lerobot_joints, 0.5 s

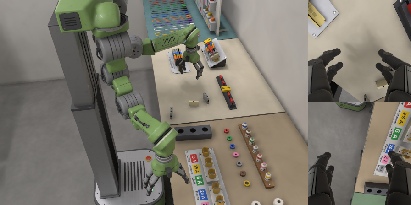R joints 69 -21 75 60 115 154 34, 220 -561 142, 0 0 -100, 98 22 0, 126, tips 18 -74 147, 18 74 147, -18 74 147, -18 -74 147. L joints -2 -31 76 60 130 133 -87, 448 186 84, 1 2 -100, 77 -64 0, 86, tips 18 50 147, 18 -52 147, -18 -49 146, -18 49 146. Torso joints 758. Base. Camera 190 -1174 1057, 2 76 -65, 99 -8 -7
{"right_j1.pos": 69.0, "right_j2.pos": -21.0, "right_j3.pos": 75.5, "right_j4.pos": 60.4, "right_j5.pos": 115.1, "right_j6.pos": 153.7, "right_j7.pos": 33.5, "right_grip.pos": 100, "right_thumb_x.pos": 18.4, "right_thumb_y.pos": -73.9, "right_thumb_z.pos": 146.7, "right_index_x.pos": 18.4, "right_index_y.pos": 73.7, "right_index_z.pos": 146.7, "right_middle_x.pos": -18.4, "right_middle_y.pos": 73.7, "right_middle_z.pos": 146.7, "right_ring_x.pos": -18.4, "right_ring_y.pos": -73.7, "right_ring_z.pos": 146.7, "left_j1.pos": -2.5, "left_j2.pos": -30.5, "left_j3.pos": 76.1, "left_j4.pos": 60.2, "left_j5.pos": 130.0, "left_j6.pos": 132.7, "left_j7.pos": -86.6, "left_grip.pos": 68, "left_thumb_x.pos": 18.4, "left_thumb_y.pos": 50.0, "left_thumb_z.pos": 146.7, "left_index_x.pos": 18.4, "left_index_y.pos": -51.7, "left_index_z.pos": 146.6, "left_middle_x.pos": -18.4, "left_middle_y.pos": -49.2, "left_middle_z.pos": 146.1, "left_ring_x.pos": -18.4, "left_ring_y.pos": 49.2, "left_ring_z.pos": 146.3, "t1.pos": 757.6, "forward.pos": 0.0, "left.pos": 0.0, "turn_left.pos": 0.0}

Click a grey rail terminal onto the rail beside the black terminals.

{"right_j1.pos": 69.1, "right_j2.pos": -21.0, "right_j3.pos": 75.5, "right_j4.pos": 60.4, "right_j5.pos": 115.2, "right_j6.pos": 153.7, "right_j7.pos": 33.5, "right_grip.pos": 100, "right_thumb_x.pos": 18.4, "right_thumb_y.pos": -73.8, "right_thumb_z.pos": 146.7, "right_index_x.pos": 18.4, "right_index_y.pos": 73.6, "right_index_z.pos": 146.7, "right_middle_x.pos": -18.4, "right_middle_y.pos": 73.6, "right_middle_z.pos": 146.7, "right_ring_x.pos": -18.4, "right_ring_y.pos": -73.6, "right_ring_z.pos": 146.7, "left_j1.pos": -19.3, "left_j2.pos": -16.3, "left_j3.pos": 71.8, "left_j4.pos": 48.5, "left_j5.pos": 132.5, "left_j6.pos": 130.5, "left_j7.pos": -97.9, "left_grip.pos": 67, "left_thumb_x.pos": 18.4, "left_thumb_y.pos": 49.7, "left_thumb_z.pos": 146.8, "left_index_x.pos": 18.4, "left_index_y.pos": -50.2, "left_index_z.pos": 146.5, "left_middle_x.pos": -18.4, "left_middle_y.pos": -49.5, "left_middle_z.pos": 146.0, "left_ring_x.pos": -18.4, "left_ring_y.pos": 49.6, "left_ring_z.pos": 146.3, "t1.pos": 757.6, "forward.pos": 0.0, "left.pos": 0.0, "turn_left.pos": 0.0}
